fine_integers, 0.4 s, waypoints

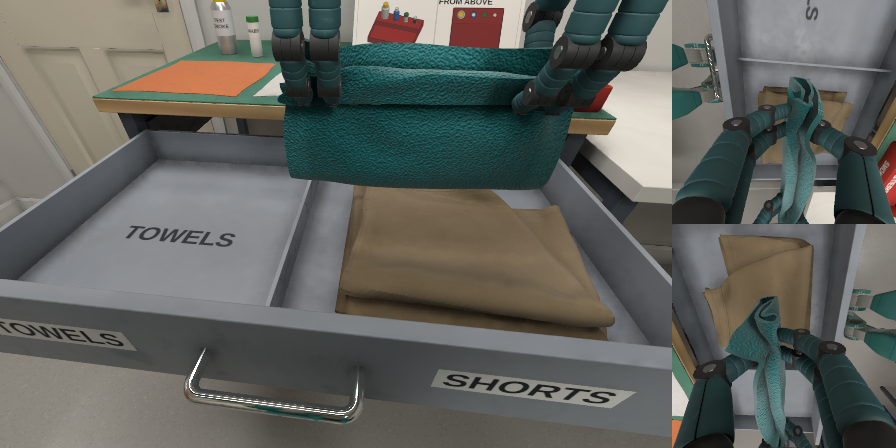R 442 -123 966, 5 0 -100, -100 0 -5, 6, tips 0 -24 145, 12 -1 144, -12 -2 145. L 442 49 967, 5 0 -100, 100 1 5, 6, tips 0 25 144, 12 1 145, -12 3 145. Base. Head 6 40. Camera 192 9 1040, 76 8 -64, 10 -99 0
44204,-12254,96647,-21965,21911,-529,568,0,-2443,14482,1151,-89,14427,-1152,-240,14479,44233,4898,96732,21820,22006,550,612,0,2511,14399,1151,100,14462,-1152,278,14496,0,0,0,1007,7005

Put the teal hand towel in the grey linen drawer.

44213,-12310,96641,-21957,21922,-528,0,0,201,13383,1151,-1597,13532,-1152,-1917,13512,44245,4897,96740,21812,22014,562,0,0,152,13481,1151,1616,13588,-1152,1912,13530,-352,6861,-1,1004,7004
